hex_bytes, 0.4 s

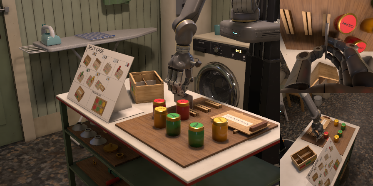R 160 509 1466, -6 100 -5, -80 -8 -59, 0, tips 0 -12 176, 30 10 178, 0 10 178, -30 10 178. Base. Camera 610, -1 33 94, 100 4 0

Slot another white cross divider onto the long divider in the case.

56884E5CF809844511FFF8008297EA8007EC7F28007EE7FA8007DC7F1800800800
